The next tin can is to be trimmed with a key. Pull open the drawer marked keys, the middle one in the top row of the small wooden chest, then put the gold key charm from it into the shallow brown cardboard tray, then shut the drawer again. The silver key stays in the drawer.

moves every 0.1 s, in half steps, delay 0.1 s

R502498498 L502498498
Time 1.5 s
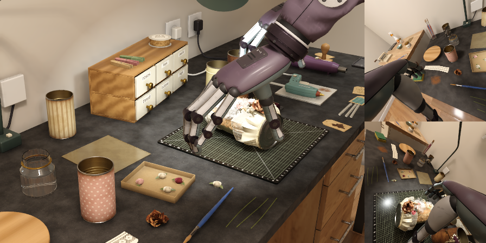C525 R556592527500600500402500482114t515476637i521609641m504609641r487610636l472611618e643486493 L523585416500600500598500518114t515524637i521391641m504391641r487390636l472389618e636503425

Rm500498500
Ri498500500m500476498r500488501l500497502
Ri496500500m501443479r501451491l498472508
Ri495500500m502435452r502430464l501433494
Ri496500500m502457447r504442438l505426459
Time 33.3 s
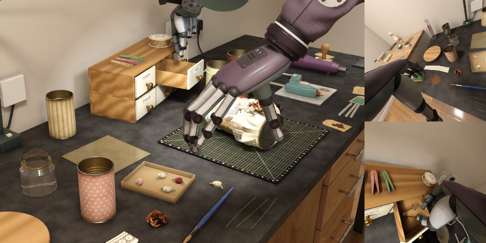C525 R499603586500600500471500596005t515527640i515558641m507535580r492532571l478532563e575521502 L523585416500600500598500518114t515524637i521391641m504391641r487390636l472389618e636503425

Rt500462500i500537502
Rt501465496i501536497
Rt500477494i501521496
hold
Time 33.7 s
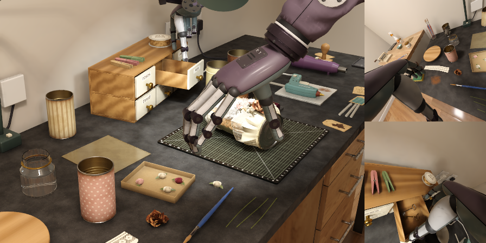C525 R499603586500600500471500596075t516481639i515607642m507535580r492532570l478532563e575521502 L523585416500600500598500518114t515524637i521391641m504391641r487390636l472389618e636503425

hold
hold
Rt500499500
hold
hold
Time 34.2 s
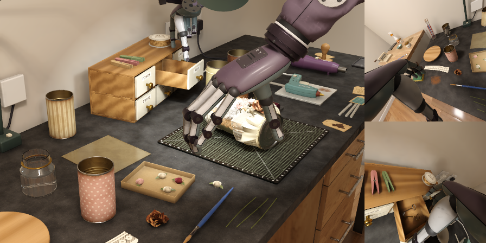C525 R499603586500600500471500596082t515475637i515609641m507535580r492532570l478532563e575521502 L523585416500600500598500518114t515524637i521391641m504391641r487390636l472389618e636503425

Rt500501501i500499500
R504500498t500511502i500488500
R504504500502500496500i500488500
R504508500t500514501i500488500
R504510500504500494500t500514500i500488500
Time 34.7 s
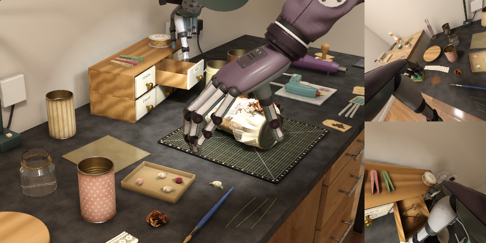C525 R499604586501600500471500596068t515484639i515599641m507535580r492532570l478532563e575521502 L523585416500600500598500518114t515524637i521391641m504391641r487390636l472389618e636503425

R504510498504500494500t500512498i500488498
R504508498504500494500t500512491i500488492
R504508498504502494500t500511486i500487484
R504508500504502494500t500510485i500488485
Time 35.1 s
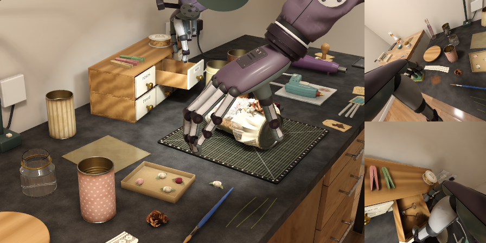C525 R500606587504600502471499596043t515501636i515583637m507535580r492532570l478532563e574522501 L523585416500600500598500518114t515524637i521391641m504391641r487390636l472389618e636503425

R504508498504500494500t500514491i500489491
R504508500504500494500t500512496i500489498
R504508500504500494500t501511499i501489500
R504508500504500494500t500499499i500499499m500500499r500500499
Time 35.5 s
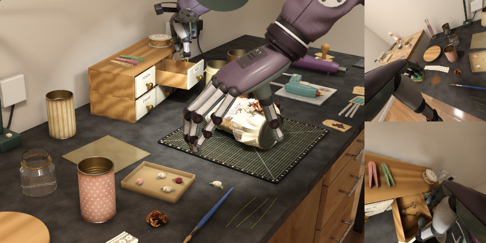C525 R500608587508600505471498596016t515519622i515565623m507535580r492532570l478532563e572525500 L523585416500600500598500518114t515524637i521391641m504391641r487390636l472389618e636503425

R504508498504500494500t500504499i501495497m500500497r500500497l500500498
R504512498504500494500t500504500i500497500m499500500r499500500l500499500
R504522498t500500499i501495499m500500499r500500499l500500499
R502538498t501500500i500499501m500500502r500500502l500500501
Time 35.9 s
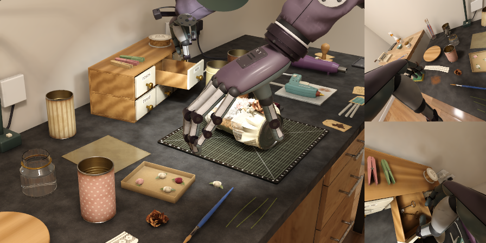C525 R501610587512599507471497596009t515524621i516560622m506535579r491532569l478531562e570527499 L523585416500600500598500518114t515524637i521391641m504391641r487390636l472389618e636503425

R502558498t500503499i500497499m500501500r501500500l500501500
R502572498t501510498i501492497m500500497r500501497l500501497
R504568498t500501500i500499500m500500501r499500500l500500501
R504554500i499503502m500500502r500500502
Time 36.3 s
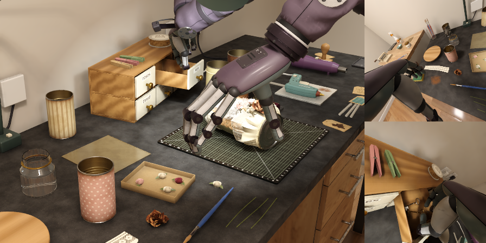C525 R501618587513599507471497596004t516527620i517556621m507535578r492533569l478532561e568530499 L523585416500600500598500518114t515524637i521391641m504391641r487390636l472389618e636503425

R504534500t500496502l500499502
R502522498r500500501
R502510498
hold
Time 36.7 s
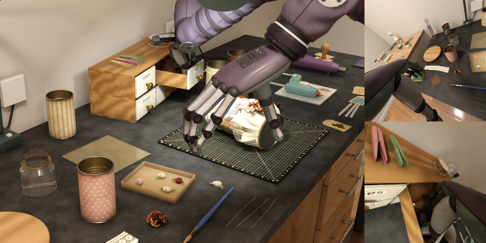C525 R501626587512599507471497596007t516525622i516559623m507535580r491532570l478531563e565535499 L523585416500600500598500518114t515524637i521391641m504391641r487390636l472389618e636503425

Rt499499500
hold
hold
R504500498
hold
R504502498
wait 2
Rt500504500i500495500
hold
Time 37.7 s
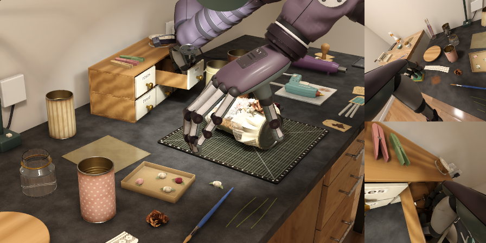C525 R501627587512599507472497596007t516525621i516559623m507535580r491532570l478531562e565535499 L523585416500600500598500518114t515524637i521391641m504391641r487390636l472389618e636503425

hold
Rt501502500i501495500
hold
Rt500497501i501496501
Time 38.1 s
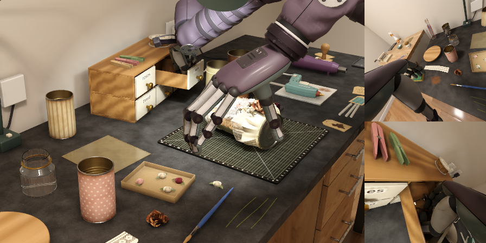C525 R501627587512599507472496596000t516529621i517554622m507535580r491532570l478531562e565535499 L523585416500600500598500518114t515524637i521391641m504391641r487390636l472389618e636503425

Ri500496501
Ri500496501
Ri500495500
Rt500501500i500499500r500500499
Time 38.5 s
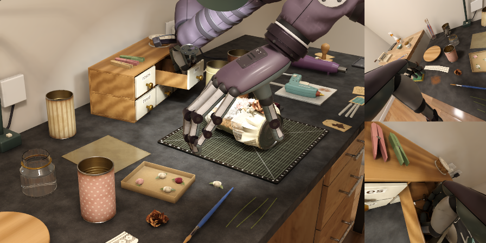C525 R501627587512599507471496596000t516527621i518549623m507535580r491532570l478531562e565535499 L523585416500600500598500518114t515524637i521391641m504391641r487390636l472389618e636503425

Rt500504499i500498498m500500497r500500497l500501498
Rm500500496r500500496l500500497
R500498498t500503500i500497499m500500496r500500496l500500497
R500492498m500500496r500501496l500501497
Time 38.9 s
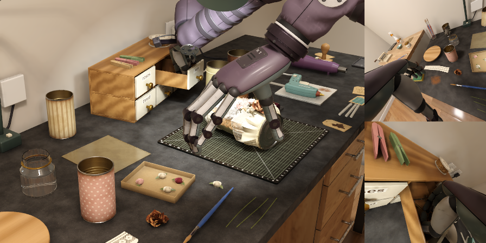C525 R501627587512599507471497596000t516530621i517549622m507535576r491532567l478532560e565535499 L523585416500600500598500518114t515524637i521391641m504391641r487390636l472389618e636503425

R502480498
R502462498t500503499i501495498m500500496r500501497l500501497
R502438498i501495498m500500496r500501497l500501497
R502416498
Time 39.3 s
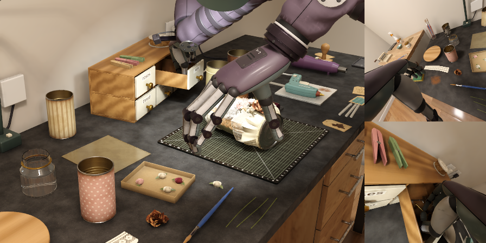C525 R501624587512599507471497596000t517530622i517548623m507535572r491534563l478533557e566534499 L523585416500600500598500518114t515524637i521391641m504391641r487390636l472389618e636503425

R502408498t500504498m500501497r500501497l500501498
R502416498
R502438498
R502464498
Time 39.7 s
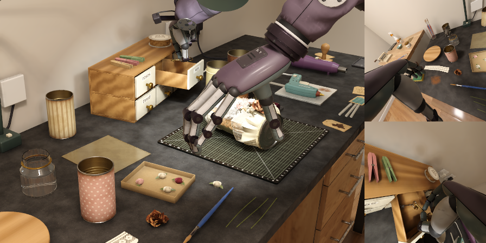C525 R501610587512599507471496596000t517530622i518548623m507536568r491535559l478534554e570527499 L523585416500600500598500518114t515524637i521391641m504391641r487390636l472389618e636503425

hold
hold
hold
hold
R502496496500494500500
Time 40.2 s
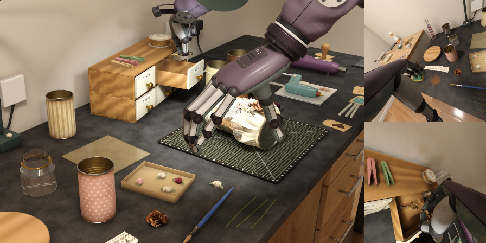C525 R501607587512599507471497596000t517530622i518548623m507536568r491535559l478534554e571525499 L523585416500600500598500518114t515524637i521391641m504391641r487390636l472389618e636503425

R502496494500488500500
R500496488500476500500
R498496484500466500500
R496494480500458500500
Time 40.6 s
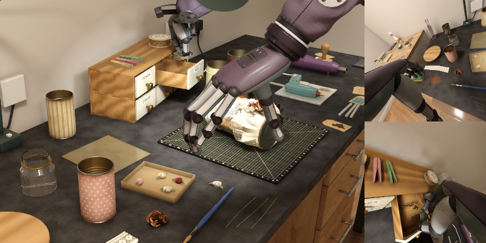C525 R500607586512599508463497593000t517530622i518548623m507536568r491535559l478534554e572524499 L523585416500600500598500518114t515524637i521391641m504391641r487390636l472389618e636503425

R496494478500452502500
R496494476500450502500
R498494478500450502500
R498494478500450500500
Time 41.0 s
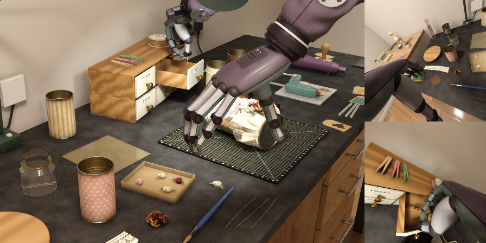C525 R499607583509599511440497580000t517530622i518548623m507536568r491535559l478534554e577518500 L523585416500600500598500518114t515524637i521391641m504391641r487390636l472389618e636503425

R498496478500450500500
R496496476500448500500
R496496476500448502500
R496494476498450502500
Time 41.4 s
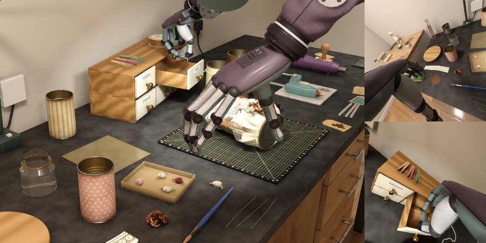C525 R498607579505599514417497555000t517530622i518548623m507536568r491535559l478534554e585513507 L523585416500600500598500518114t515524637i521391641m504391641r487390636l472389618e636503425

R496494472498450502500
R495498456500450502500
R493506432500448502500
R489514404500448500500
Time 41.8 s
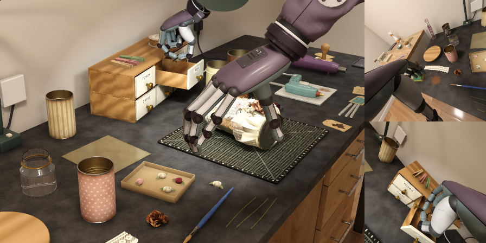C525 R497607574501599514406496533000t517530622i518548623m507536568r491535559l478534554e591513513 L523585416500600500598500518114t515524637i521391641m504391641r487390636l472389618e636503425

R487524382500450500500
R484528368500450500500
R484530360500450500500
R486532360498450500500
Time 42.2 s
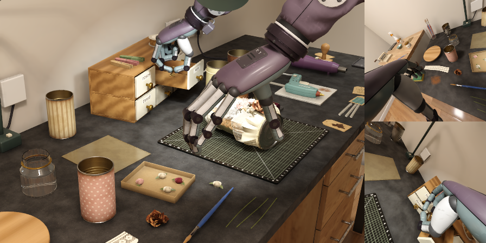C525 R494612552497599515400497500000t517530622i518548623m507536568r491535559l478534554e596511516 L523585416500600500598500518114t515524637i521391641m504391641r487390636l472389618e636503425

R486532360498448500500
R486532360498448500500
R486532358500450500500
R486532360500450500500e486530520
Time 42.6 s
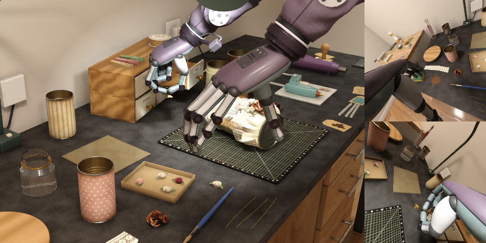C525 R491617532493599513403497474000t517530622i518548623m507536568r491535559l478534554e596512517 L523585416500600500598500518114t515524637i521391641m504391641r487390636l472389618e636503425

R486534362498450500500
R490538366498450500500
R490538370498450502500
R492540372500450502500
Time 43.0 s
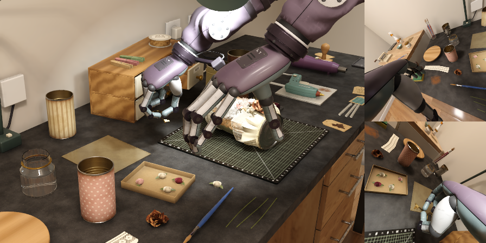C525 R488623509490599510415497448000t517530622i518548623m507536568r491535559l478534554e593517520 L523585416500600500598500518114t515524637i521391641m504391641r487390636l472389618e636503425

R493540374500450500500
R493540380500450500500
R495536388498454500500
R497528412498464500500
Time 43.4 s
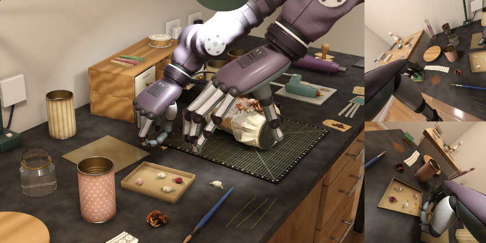C525 R487630488488599507433497425000t517530622i518548623m507536568r491535559l478534554e586526522 L523585416500600500598500518114t515524637i521391641m504391641r487390636l472389618e636503425

R499520436498474500500
R500510464
R500504482
hold
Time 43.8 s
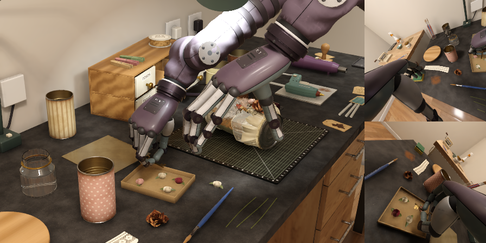C525 R486634478487599505445497417000t517530622i518548623m507536568r491535559l478534554e582533523 L523585416500600500598500518114t515524637i521391641m504391641r487390636l472389618e636503425

hold
hold
R512506494500494500500
R520514488500488500500
R532526480500480500500
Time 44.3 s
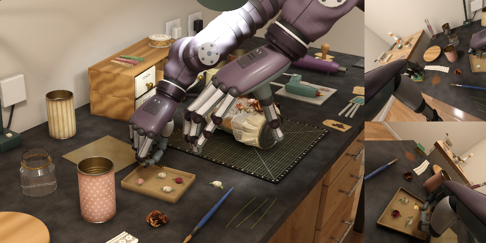C525 R487635477487599504446496416000t517530622i518548623m507536568r491535559l478534554e582535523 L523585416500600500598500518114t515524637i521391641m504391641r487390636l472389618e636503425

R536532476500478502500
R532536478500482500500
R520532486500488500500
R510526492
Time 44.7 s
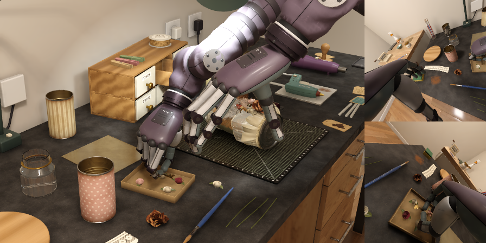C525 R491639475486599503455496411000t517530622i518548623m507536568r491535559l478534554e582538526 L523585416500600500598500518114t515524637i521391641m504391641r487390636l472389618e636503425

R506520496
hold
R502504498
hold
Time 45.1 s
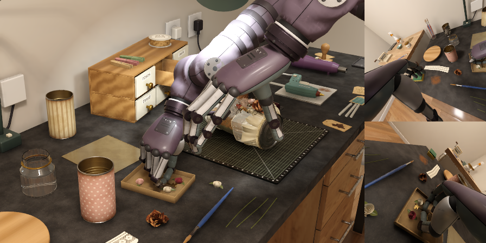C525 R492644474486599502458496410000t517530622i518548623m507536568r491535559l478534554e581540526 L523585416500600500598500518114t515524637i521391641m504391641r487390636l472389618e636503425

hold
hold
Rt500502499i501497498
Rt500499500i500499500
Rt500498500i500502500
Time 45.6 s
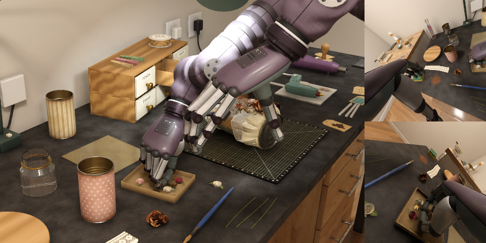C525 R492644474486599502458496409000t517530622i518548623m507536568r491535559l478534554e581540526 L523585416500600500598500518114t515524637i521391641m504391641r487390636l472389618e636503425

Rt499495500i499505500
Rt499495500i499509500m500499503r500499503l500499502
Rt500499500m500499507r500498506l500498505
Rm500500508r500499507l500499506
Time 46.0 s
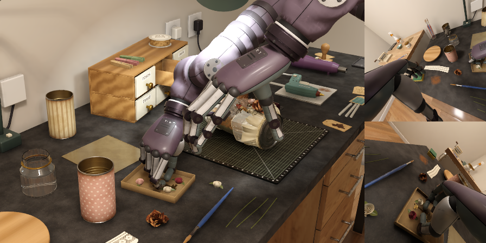C525 R492644474486599502458496409004t516525622i517553623m507536569r491535560l478534554e581540526 L523585416500600500598500518114t515524637i521391641m504391641r487390636l472389618e636503425

Rt501502500m500500507r500499506l500499505
Rm499500505r500499505l500499503
R502494498l500499502
R502482498
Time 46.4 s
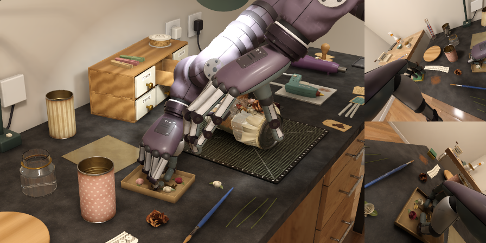C525 R492644474486599502458496410004t517527622i517557623m507535578r491533568l478532561e581540526 L523585416500600500598500518114t515524637i521391641m504391641r487390636l472389618e636503425

R502464498m500500501l500500501
R502454500
R502452498
R502464500
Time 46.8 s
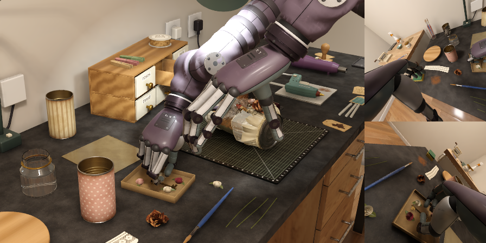C525 R492639474486599502458496410004t517527622i517557623m506535580r491532570l478532563e583537526 L523585416500600500598500518114t515524637i521391641m504391641r487390636l472389618e636503425

R502478498
hold
hold
hold
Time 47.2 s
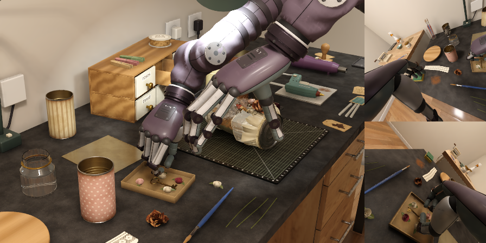C525 R492635474486599502458496409004t517527622i517557623m506535580r491532570l478532563e583536526 L523585416500600500598500518114t515524637i521391641m504391641r487390636l472389618e636503425

R502492510500504502500t499494500i499505499
R502484526500510502500t498484503i498517501
R503472552498522504500t499482510i497528517
R503460576496530506500t499473516i499532517
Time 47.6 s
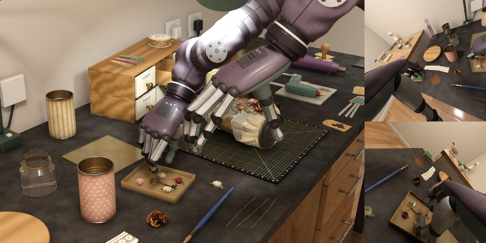C525 R492634476486599503455496411021t515516624i515569625m506535580r491532570l478532563e584535526 L523585416500600500598500518114t515524637i521391641m504391641r487390636l472389618e636503425

R503450596494538508500t501474513
R503444608494542510500t500480506i501512502
R501442612494546510500
R501442614494546510500t499497500
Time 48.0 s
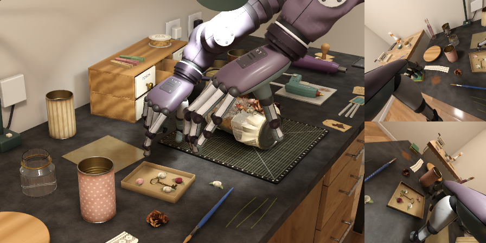C525 R492626492482598503437491423065t516487640i515598641m506535580r491532570l478532563e593527529 L523585416500600500598500518114t515524637i521391641m504391641r487390636l472389618e636503425

R503444614494548510500
R507448616494546510500t500499500
R509452616494546510500
R511456616494546510500
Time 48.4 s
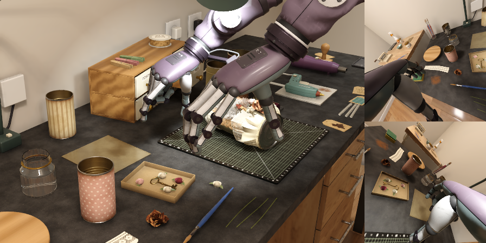C525 R492617512477597505419484443067t515485640i515599641m506535580r491532570l478532563e601519529 L523585416500600500598500518114t515524637i521391641m504391641r487390636l472389618e636503425

R511458614494548510500
R513458614496548510500
R513458614496546510500
R513458616496546510500
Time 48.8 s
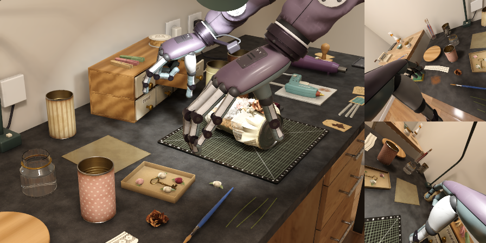C525 R493610534473596508407477471067t515485640i515599641m506535580r491532570l478532563e608512526 L523585416500600500598500518114t515524637i521391641m504391641r487390636l472389618e636503425

R513460616494546510500
R513460614494546510500
R513460614494546510500
R513458614496548510500
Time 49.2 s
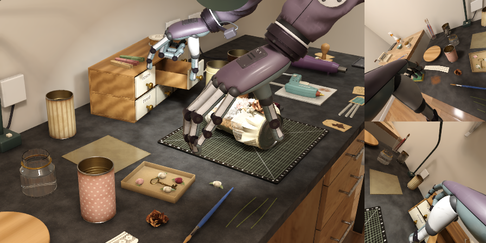C525 R495604551471595512404472494067t515485640i515599641m506535580r491532570l478532563e609509523 L523585416500600500598500518114t515524637i521391641m504391641r487390636l472389618e636503425

R515460614496548510500
R517464610496546510500
R523476604494546512500
R529490596494546512500
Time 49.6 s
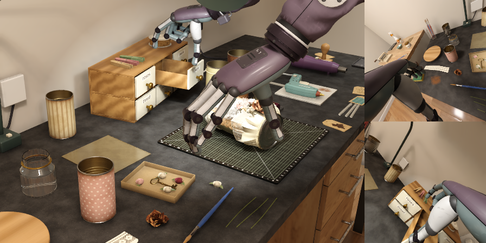C525 R497598572469594517409466524067t515485640i515599641m506535580r491532570l478532563e605507518 L523585416500600500598500518114t515524637i521391641m504391641r487390636l472389618e636503425

R535504584494544512500
R537512572494540510500
R533512556496532508500
R526508538498522506500
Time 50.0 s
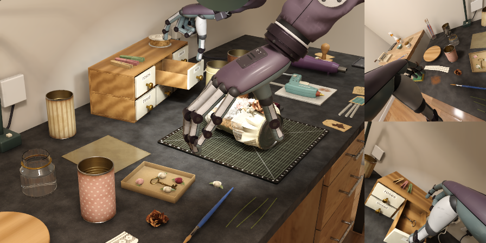C525 R502600586468592520420462546067t515485640i515599641m506535580r491532570l478532563e600507515 L523585416500600500598500518114t515524637i521391641m504391641r487390636l472389618e636503425

R516504520500512504500
R508502508500506502500
R504500502
hold
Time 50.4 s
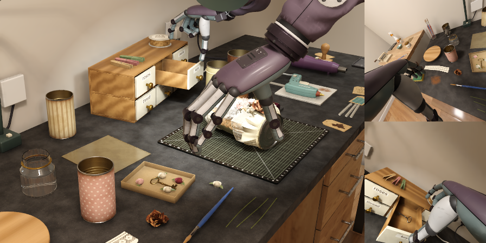C525 R504601588467592521423461550067t515485640i515599641m506535580r491532570l478532563e599508515 L523585416500600500598500518114t515524637i521391641m504391641r487390636l472389618e636503425

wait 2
R502506498
R500516498
R496524500
R492528502
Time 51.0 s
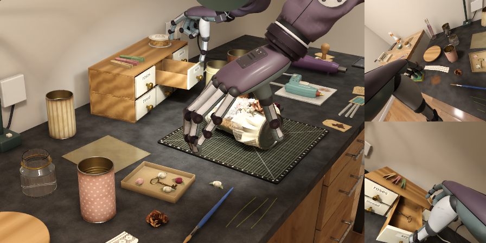C525 R504602589467592522423461550067t515485640i515599641m506535580r491532570l478532563e599508515 L523585416500600500598500518114t515524637i521391641m504391641r487390636l472389618e636503425

R488524504
R484520506
R478514510
R470510512
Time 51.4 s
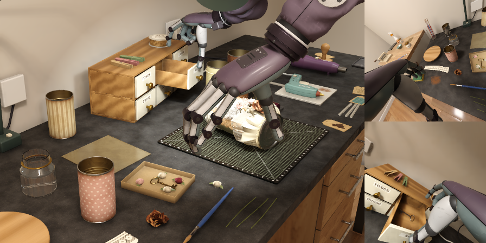C525 R502606590468592521423461550069t515483639i515599641m506535580r491532570l478532563e596512517 L523585416500600500598500518114t515524637i521391641m504391641r487390636l472389618e636503425

R460506516t500503501
R454506517t500504501
R452504519t501505501
R450504519t501506501
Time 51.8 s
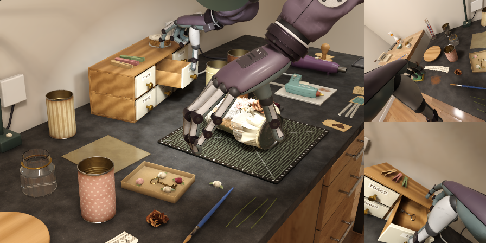C525 R496608592468592521423462551071t514481639i515599641m506535580r491532570l478532563e591516517 L523585416500600500598500518114t515524637i521391641m504391641r487390636l472389618e636503425

R450502519t501505501
R452502519
R454502519
R458502516
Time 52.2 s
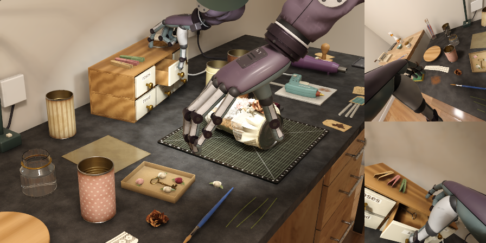C525 R487609596468592521423462551067t515485640i515599641m506535580r491532570l478532563e583525518 L523585416500600500598500518114t515524637i521391641m504391641r487390636l472389618e636503425

R466502514
R476500510
R484500508t502502501
R488498506
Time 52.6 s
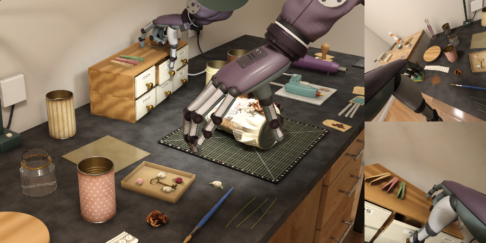C525 R482610598468592521423462551067t514485639i515599641m506535580r491532570l478532563e580529518 L523585416500600500598500518114t515524637i521391641m504391641r487390636l472389618e636503425

R490498504
R492500502
R494498502t502506502
R494498502
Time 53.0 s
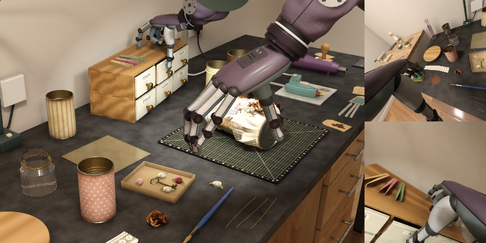C525 R480610599468592521423462550070t515482639i515599641m506535580r491532570l478532563e578531518 L523585416500600500598500518114t515524637i521391641m504391641r487390636l472389618e636503425

Rt502507502
R498500500
hold
Rt502508501
